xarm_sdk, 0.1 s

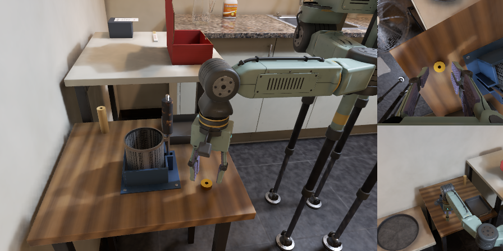R 591 481 47, 1 2 -100, 97 -24 1, 51. Base. Camera 627 925 479, 3 -83 -55, -100 -6 3
arm.set_servo_cartesian([591.0, 481.3, 47.5, 179.6, -1.1, 76.1])
arm.set_gripper_position(359)
base.move(0.0, 0.0, 0.0)

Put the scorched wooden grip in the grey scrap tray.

arm.set_servo_cartesian([597.3, 474.3, 90.5, 178.1, -8.4, 67.7])
arm.set_gripper_position(364)
base.move(-0.2, 0.0, 0.0)
